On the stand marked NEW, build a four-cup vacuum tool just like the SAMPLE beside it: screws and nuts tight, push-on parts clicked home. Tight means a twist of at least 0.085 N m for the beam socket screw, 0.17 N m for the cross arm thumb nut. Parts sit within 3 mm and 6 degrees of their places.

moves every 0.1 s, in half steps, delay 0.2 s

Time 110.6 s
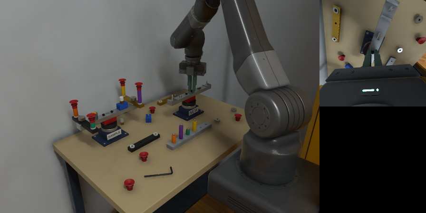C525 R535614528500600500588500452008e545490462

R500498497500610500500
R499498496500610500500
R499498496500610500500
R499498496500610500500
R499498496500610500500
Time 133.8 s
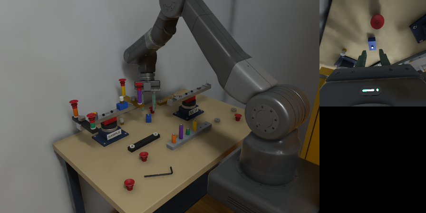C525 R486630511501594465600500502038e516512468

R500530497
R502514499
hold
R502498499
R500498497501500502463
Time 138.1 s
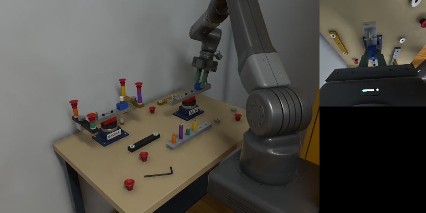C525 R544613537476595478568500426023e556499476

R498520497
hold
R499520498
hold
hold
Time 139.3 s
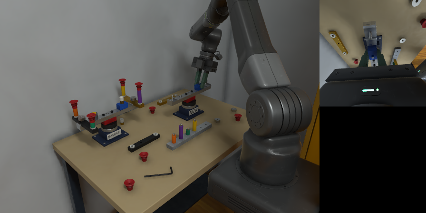C525 R544613537476595478568500426023e557500476

R500498497500500500500
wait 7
R500498497500500500512
hold
hold
hold
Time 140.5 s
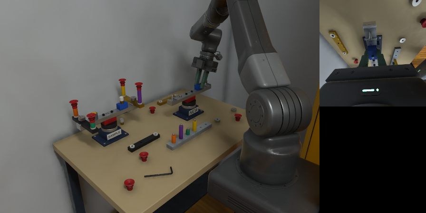C525 R544613537475594478568500426023e557500476

hold
hold
R499496498
R504482502502500499500
R506468505
R509458506
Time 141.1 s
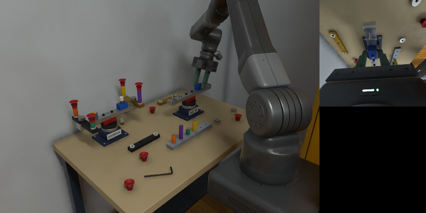C525 R544612537476594478568500426035e557500476

R509460506498510497500
R507474502489548488500
R502492499480584480500
R499498498476600478500
R499498498475602479500
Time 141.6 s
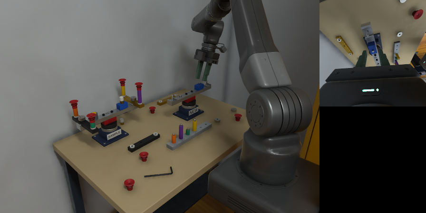C525 R546604538477595479548492413035e558497473

R500498497473604477500
R500500497475604476500
R500498497475602476500
R500498497473602477500
R500498497473604477500
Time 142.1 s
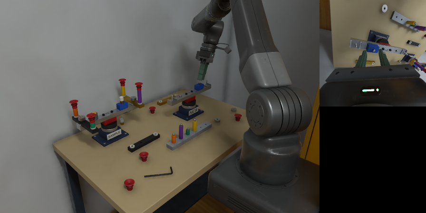C525 R546604539476595479453470417035e558497473

R500498497475604476500
R500498497475602476500
R498498497475602476500
R499498498475604476500
R498494497476594481500
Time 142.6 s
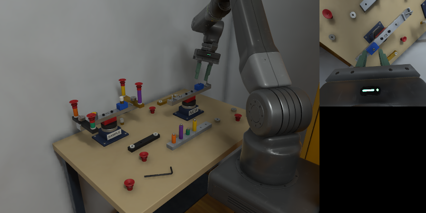C525 R546604539477595479403476500035e558497473

R486482495480560490500
R468476491483526500500
R439494478482512509500
R415520469478512514495
R405534463476514515500
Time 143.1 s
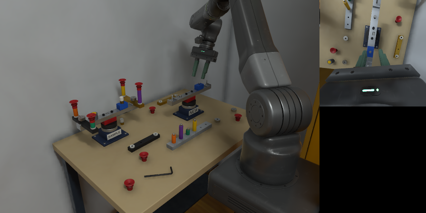C525 R541601538473593474418492557035e557497473

R404538461476514515500
R405538463477514517500
R404538464476514518500
R404536464477512519500
R404536464479512518500
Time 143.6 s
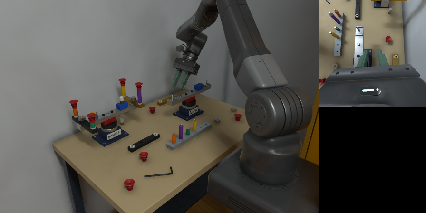C525 R515611528457580459427496568030e549504479

R404536464480514520500
R405536466480514520500
R405536466481514521500
R405536466481514521500
R406536467482514523500
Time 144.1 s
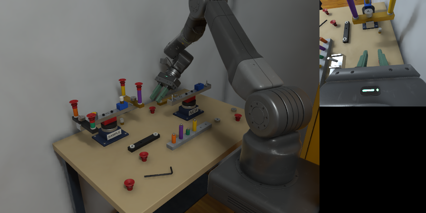C525 R489621519439562450436499577030e539515484

R413534470485512521500
R434528472491508514500
R455520476
R479510485500502503500
hold
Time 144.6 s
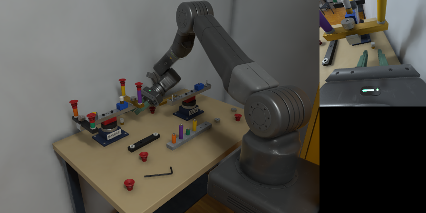C525 R467630511426544450444500583030e530528487

R502498499
hold
R498500497
R487506490
R474512482
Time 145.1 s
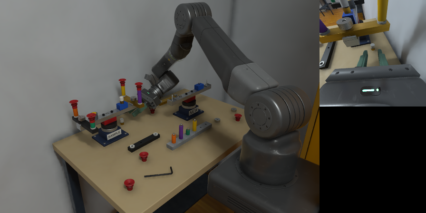C525 R466631510425544450444500583030e528529487

R464518475
R460522470
R467518475
R480510483
R491504492
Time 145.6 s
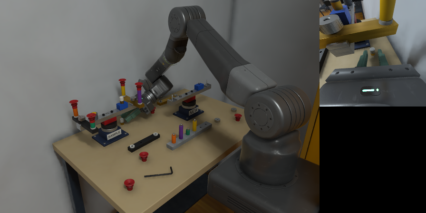C525 R458636505425544450444500583030e523531485

hold
hold
R502498499501500502470
hold
R499500498
hold
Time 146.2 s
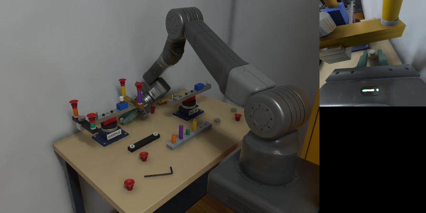C525 R456637503425544450444500583030e521532485

hold
hold
hold
hold
R521486512
R545472527
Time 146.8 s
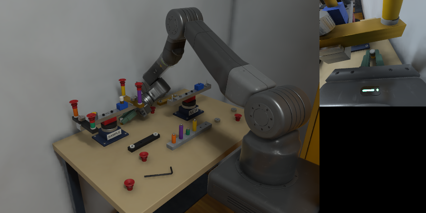C525 R455637504425544450444499583015e521533485

R565460541
R576456548500502500500
R581452552500504500500
R582450554
R582450554499502498500
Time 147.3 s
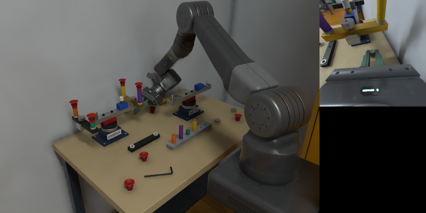C525 R470629513424544451446499584015e530528487

R582450554500504500500
R584452550500504500500
R586452546
R590454538500502500500
R595456527500504500500
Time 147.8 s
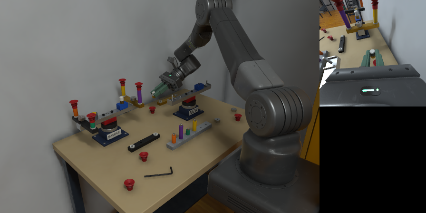C525 R493615528423544454448500586015e546522490

R599458519500504500500
R600460513
R600462508500502500500
R602462504500504500500
R603464501
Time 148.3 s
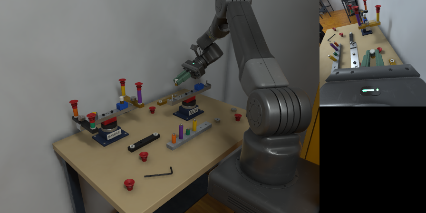C525 R520604535422544456451500587015e562517490

R597470503500502500500
R564494502500502500500
R532520499
R508522497
hold
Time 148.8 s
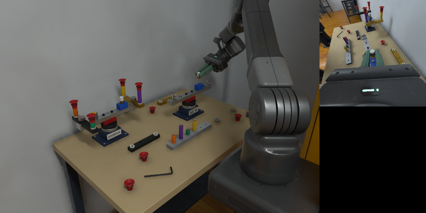C525 R542599536420543458454500589015e576513488

R500498497
hold
R500500497
R500506497
R500512497
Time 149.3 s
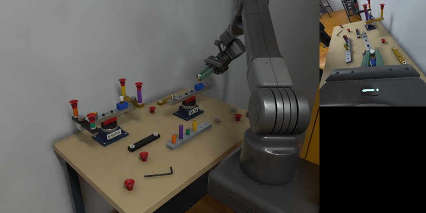C525 R543601536420543458453500588015e576515490

R500514497
R500512497
R500510497
R500510497
R499510496
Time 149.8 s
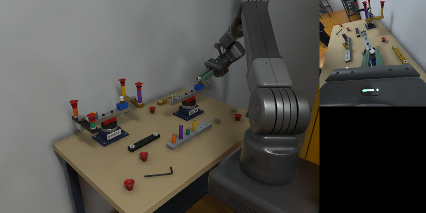C525 R543605536420543458453500588015e577517491

R498508497
R498512497
R498514497
R496516495
hold
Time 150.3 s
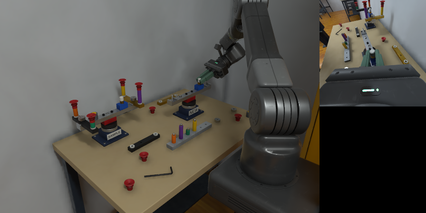C525 R543606536420542458453499588015e577518492

hold
R498508497
R500504497500500497500
R500500497
R500496497
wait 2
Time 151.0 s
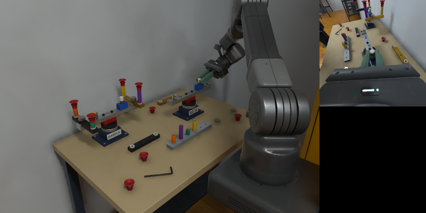C525 R543606536420543458453499589015e577518491

R502496499501500502512
hold
hold
hold
hold
hold
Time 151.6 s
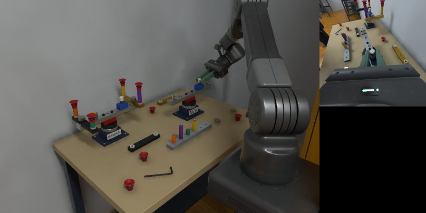C525 R543606537420543458453499588027e577518491

R511492502
R531480512
R535470507
R519462481500496497500
R497466462502486496511
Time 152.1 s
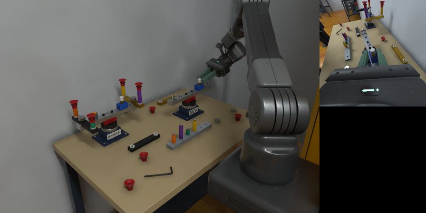C525 R546604538420543458454499589027e579518491

R485482459505474494500
R481498464506466491500
R481502467507464490500
R481502467508464491500
R482500466508462491500
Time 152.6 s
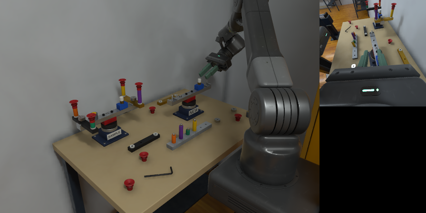C525 R546598531430548447439499579033e574513488

R481500467508462491500
R481500467510464493500
R482502469511464494500
R482502469511464494500
R480502470511464494500
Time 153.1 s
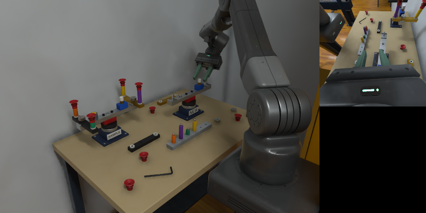C525 R541599523455558432416499554038e562511486

R480500470511464494500
R481500471512464496500
R481500471513464498500
R481502474512464499500
R481502474512464499500
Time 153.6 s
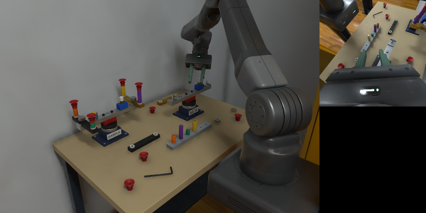C525 R536599515482567428403499523038e551507481

R481502474512464499500
R480500473513464500500
R478500474513464500500
R479500475511464502500
R479500475511464502500
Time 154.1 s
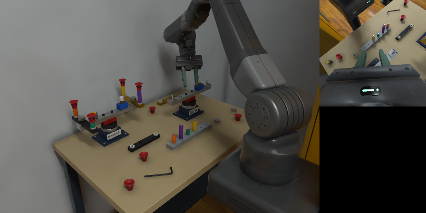C525 R531600509507574434401499489038e541502473

R479500475512464503500
R478502477511464504500
R478500477511466504500
R478500477512466506500
R478500477510464507500
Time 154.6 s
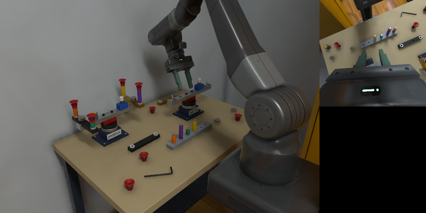C525 R525601503525581447410499456038e533496464

R478502477509464508500
R476500478509464508500
R476500478509464508500
R475500479509464508500
R475500476507466510500
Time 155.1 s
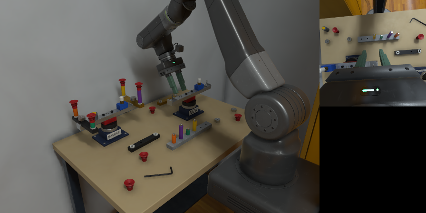C525 R519601497534587465430499429038e529491453

R475500476507466510500
R475500476506464511500
R473500477506464511500
R473500477504464512500
R473500477504464512500
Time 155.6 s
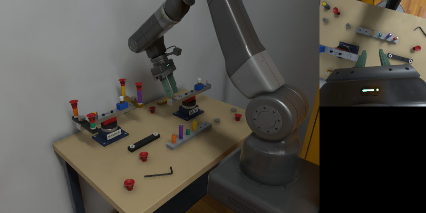C525 R511602491535592483457500410038e527486443

R473500477504464512500
R472500476502464513500
R472500476501466512500
R474500475501466512500
R472500476500464513500
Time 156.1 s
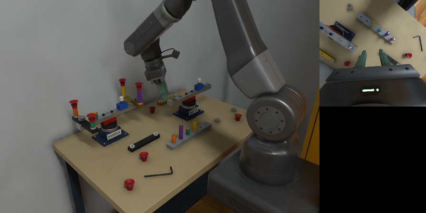C525 R504602485528596497490500400038e528482434

R474500475497464512500
R471502474497464512500
R473502473497464512500
R473502473497464512500
R474504475497466512500
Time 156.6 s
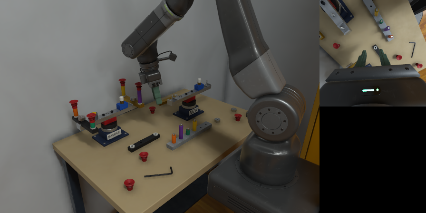C525 R496603479517599504524500403038e529479428

R473508473496466511500
R473510473493464510500
R473514473493466510500
R470520470494468509500
R472542469495476506500
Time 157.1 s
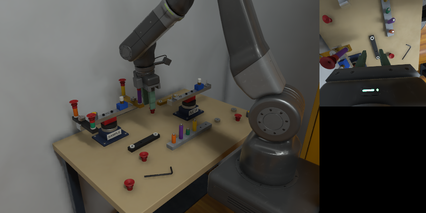C525 R488605472505600503555500416038e529478425

R475574473
R484584482
R493572490
R500544497501500502500
R503518498
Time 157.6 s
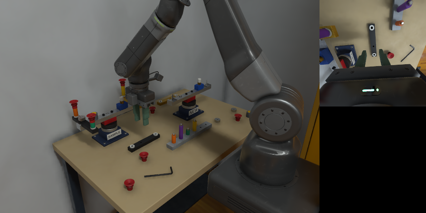C525 R481619465501600500568499427038e518485427

hold
hold
R501498502
hold
hold
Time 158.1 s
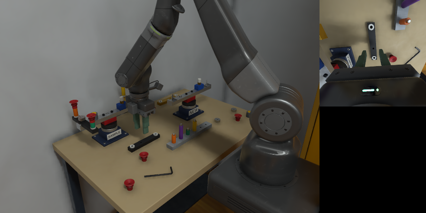C525 R481625464500600500568500427038e514488429

R503498500
hold
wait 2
R503514498
R503532498
R503546498498500501500
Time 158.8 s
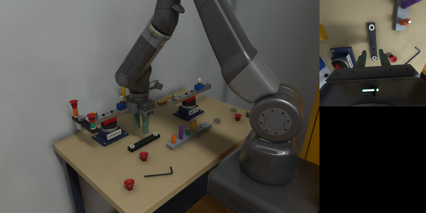C525 R481625465500600501568500427038e514488429

R503552498
R502544499
R502530499500500500462
R502514499
R502504499
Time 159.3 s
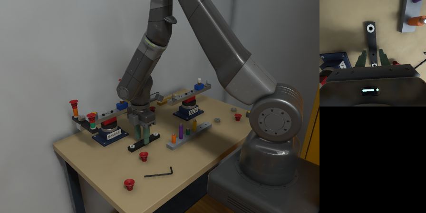C525 R481638464500600500568500427038e506495433

hold
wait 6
R503500498
hold
hold
R502500499
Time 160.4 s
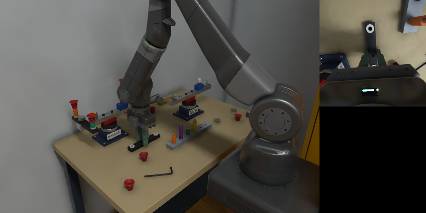C525 R481639464500600500568500427024e505496434

R502496499
R502474499
R502448499500504500500
R503436500500518500500
R504436502500530500500
R506436508500536500500
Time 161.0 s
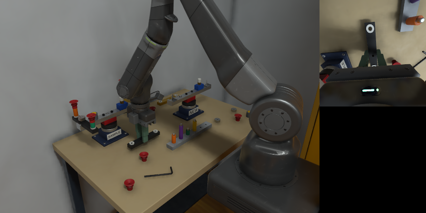C525 R481634464500600500567500426024e509493432

R511438514500536500500
R518444521500536500500
R523448528500538500500
R527452533500538500500
R531454535500536500500
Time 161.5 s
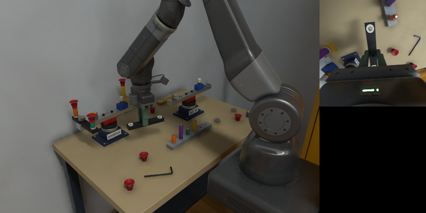C525 R483617467500600500541500409024e520483428

R533460538502536499500
R534464539502536499500
R534466542500536500500
R537468543500538500500
R537470543500538500500
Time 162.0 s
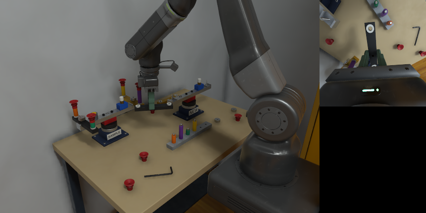C525 R491606477500600500507500400024e530479429

R537470543500536500500
R537470543500536500500
R537472543502536499500
R536472545502536499500
R538476544500538500500
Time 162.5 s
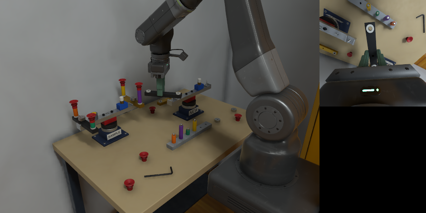C525 R501598489499600499472499404024e538477432

R539486546500538500500
R538498544500536500500
R529518536502536499500
R521538525502534499500
R511548512500522500500
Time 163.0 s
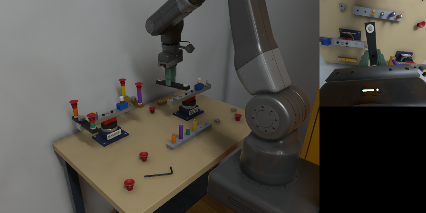C525 R510594502499600500440499420024e542477437

R507542502500512500500
R503524498
hold
hold
hold
